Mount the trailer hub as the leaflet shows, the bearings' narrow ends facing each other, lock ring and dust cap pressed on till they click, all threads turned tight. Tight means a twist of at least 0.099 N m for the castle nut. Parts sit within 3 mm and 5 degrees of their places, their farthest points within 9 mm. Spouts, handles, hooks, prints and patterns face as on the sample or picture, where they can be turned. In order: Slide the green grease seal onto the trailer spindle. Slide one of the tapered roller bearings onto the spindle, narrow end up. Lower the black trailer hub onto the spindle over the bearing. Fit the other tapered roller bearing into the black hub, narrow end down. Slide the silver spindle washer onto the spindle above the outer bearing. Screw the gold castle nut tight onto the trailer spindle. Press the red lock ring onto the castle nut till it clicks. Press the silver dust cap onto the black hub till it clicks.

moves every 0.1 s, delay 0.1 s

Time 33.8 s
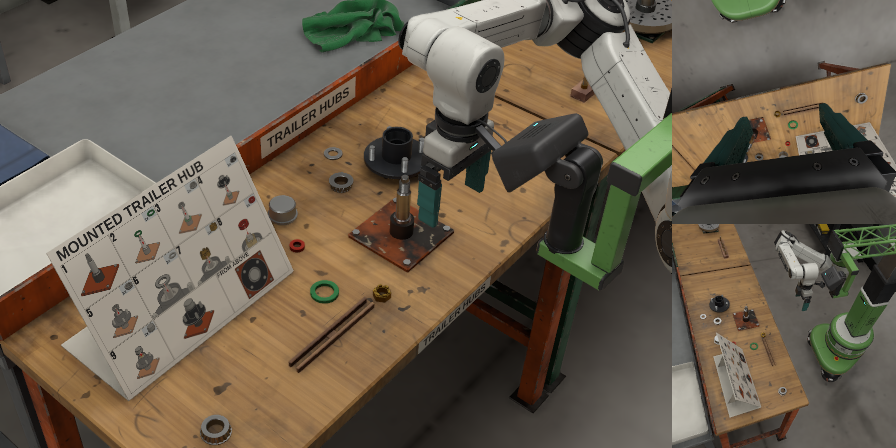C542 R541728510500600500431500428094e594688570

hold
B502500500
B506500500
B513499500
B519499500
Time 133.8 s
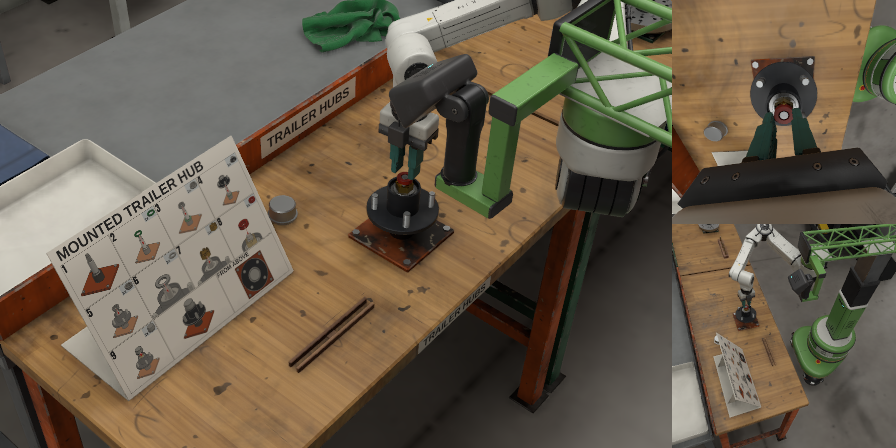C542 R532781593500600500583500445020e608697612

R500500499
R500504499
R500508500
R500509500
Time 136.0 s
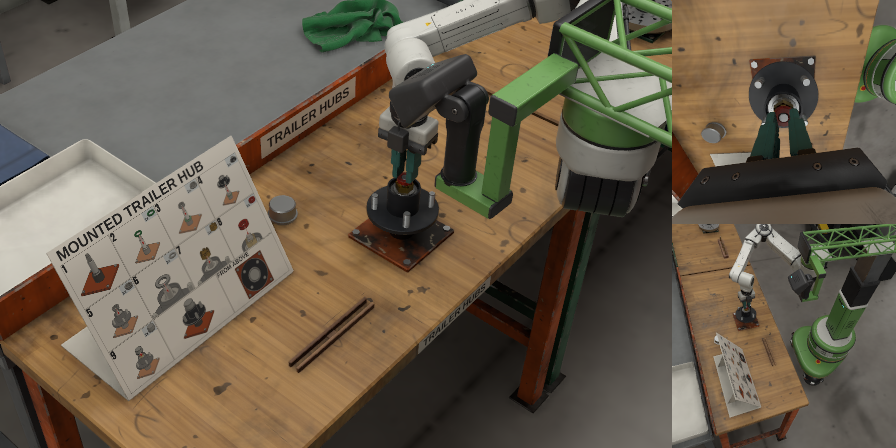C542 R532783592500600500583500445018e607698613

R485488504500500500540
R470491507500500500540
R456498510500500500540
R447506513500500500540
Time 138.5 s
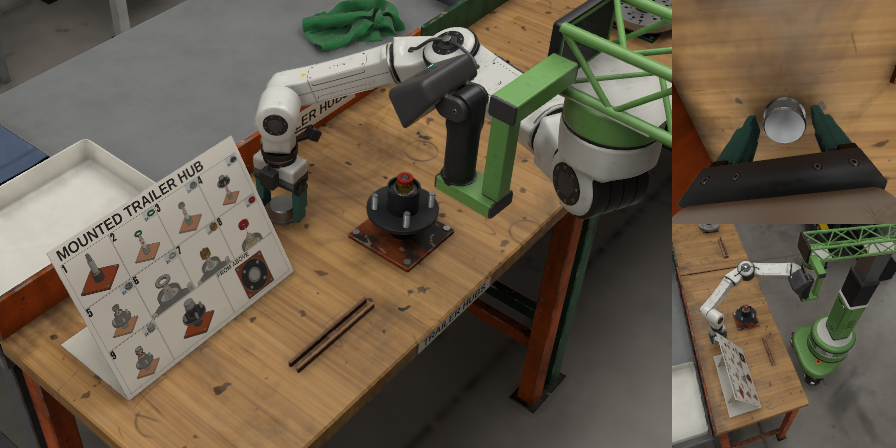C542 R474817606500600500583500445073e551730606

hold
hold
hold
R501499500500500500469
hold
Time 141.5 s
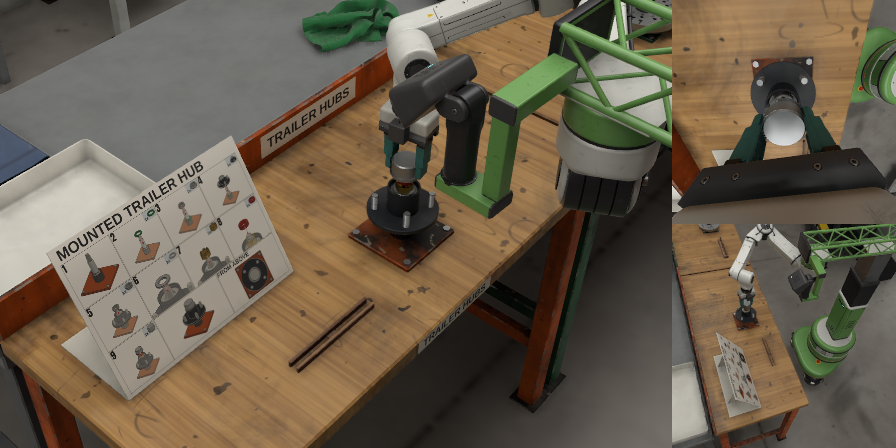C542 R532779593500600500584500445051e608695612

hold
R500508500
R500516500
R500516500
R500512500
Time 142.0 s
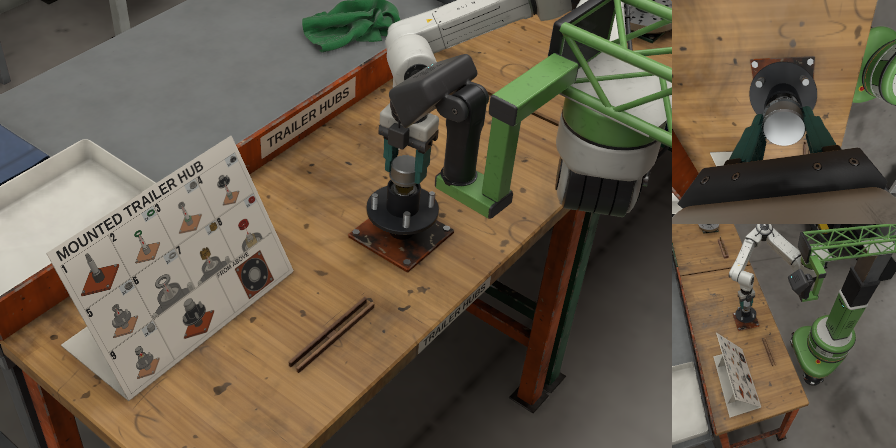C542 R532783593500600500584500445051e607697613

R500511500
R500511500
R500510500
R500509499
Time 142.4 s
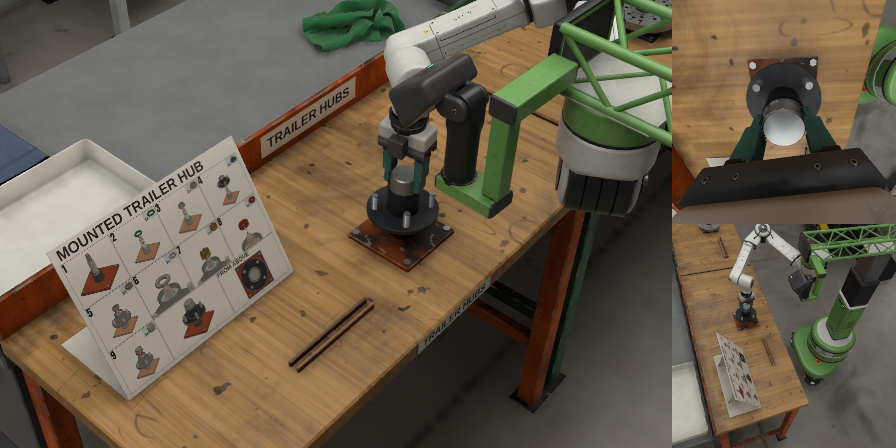C542 R532788593500600500584500445052e606700614

R501512499500500500500
R501516499
hold
R501515499
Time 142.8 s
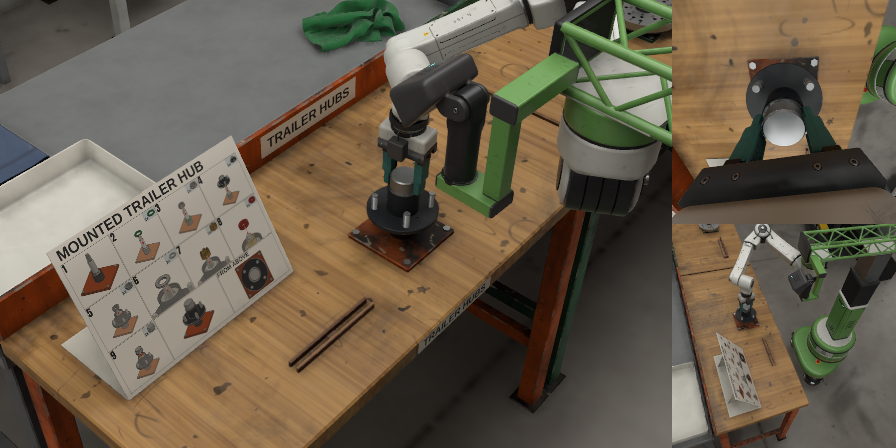C542 R532789593500600500584500445052e606701614

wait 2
R501510499
R501505499
R501503499
R501501499
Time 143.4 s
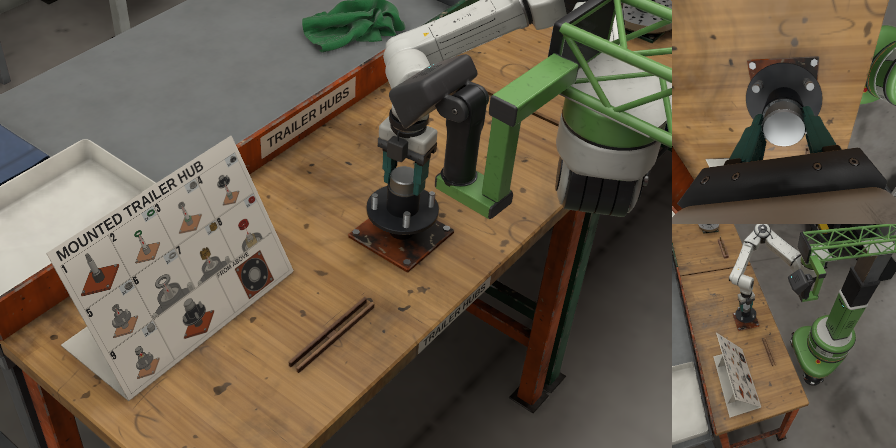C542 R532789593500600500584500445052e606701614

hold
hold
R500499500
hold
hold
hold
R500500500500500500520
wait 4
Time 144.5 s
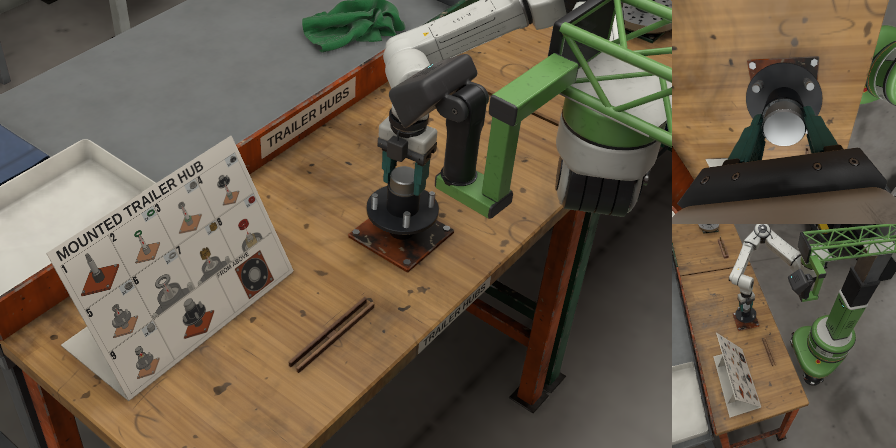C542 R532789593500600500584500445058e606701614

hold
hold
hold
R500497499
R501489499
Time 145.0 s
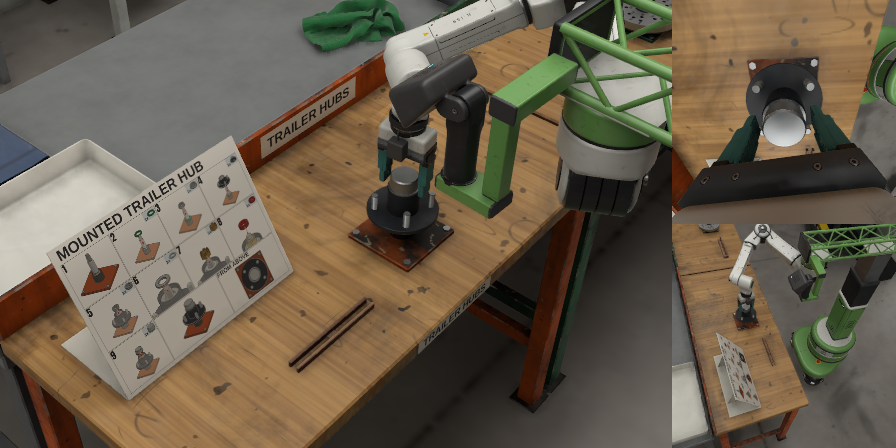C542 R532789593500600500584500445072e606701614

R501479499
R500467499e509488495
R502460498e513494496
R507461494e515493495
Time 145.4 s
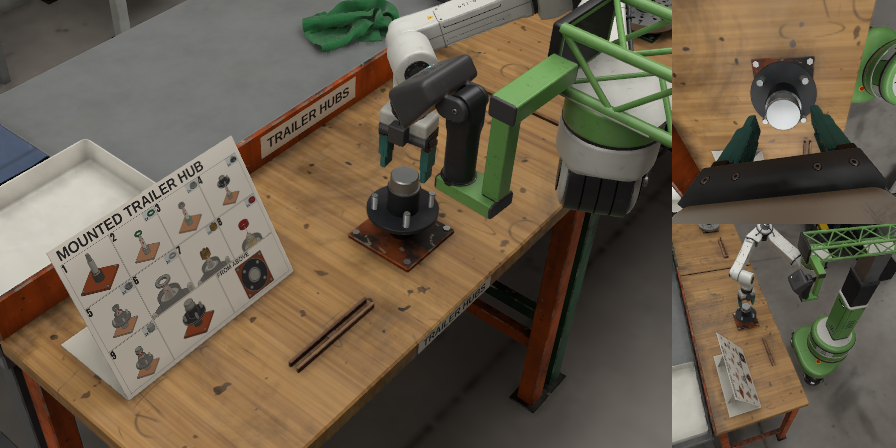C542 R532778592500600500584500445072e608696612

R512468487e516497496
R518477480e518502497
R521486478
R517493481
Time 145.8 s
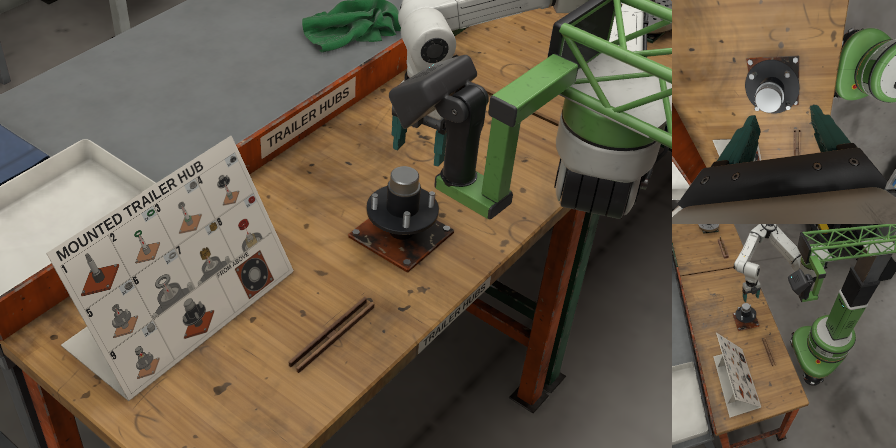C542 R538765586500600500584500445072e615695610

R511497487
R505499494
hold
R500500500
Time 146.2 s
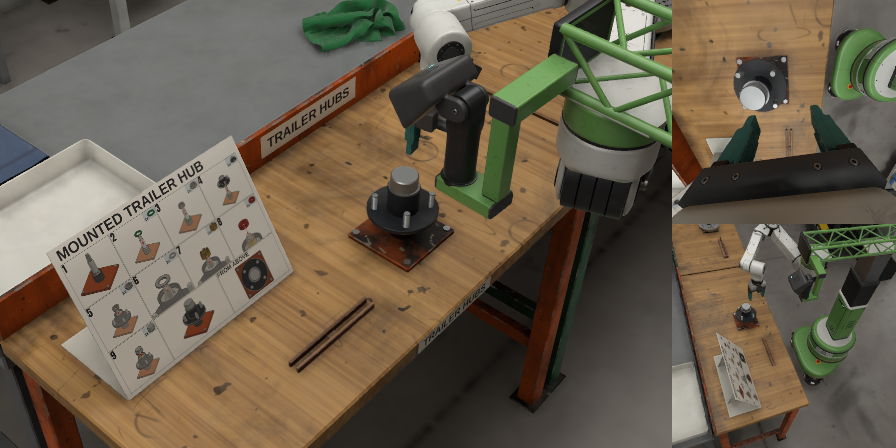C542 R542764582500600500584500445072e619693609

hold
hold
hold
hold
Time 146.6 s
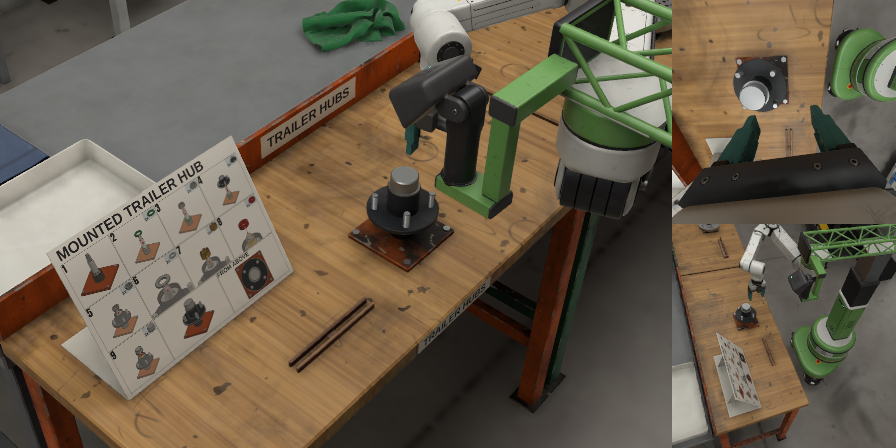C542 R542764582500600500584500445072e619694609

hold
hold
hold
hold
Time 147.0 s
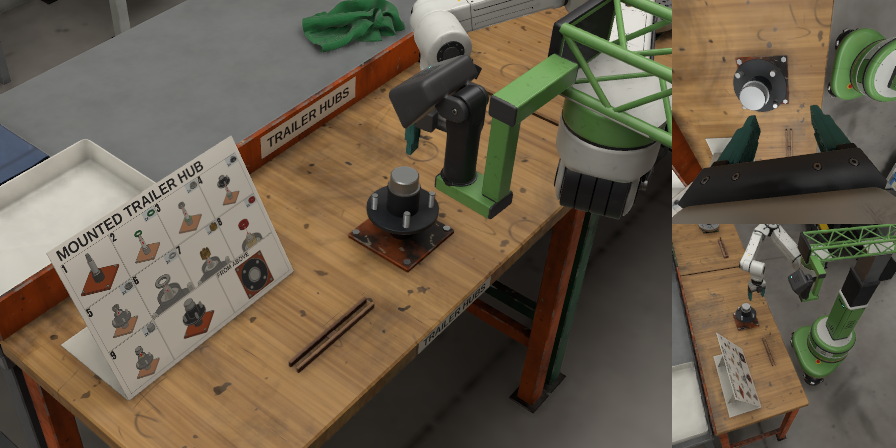C542 R542764582500600500584500445072e619694609

done
